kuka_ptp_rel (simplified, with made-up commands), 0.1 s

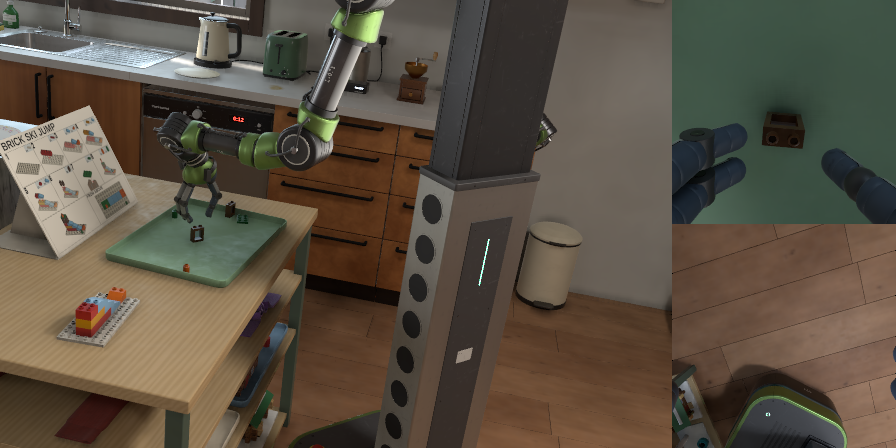R joints 67 4 89 40 -96 81, 307 -570 98, 4 -6 -100, -83 -56 0, 126, tips 0 -75 146, 12 74 147, -12 74 147. L joints 33 9 80 37 -105 69, 457 388 81, 0 0 -100, 13 -99 0, 45, tips 0 32 146, 12 -31 147, -12 -31 147. Torso joints 771. Base. Camera -1173 1130 814, 75 -54 -38, -54 -83 12

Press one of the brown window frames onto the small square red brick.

L: PTP_REL {A1 0.13, A2 0.19, A3 -1.23, A4 -0.16, A5 0.77, A6 -0.74}
L: GRIP(45.6)
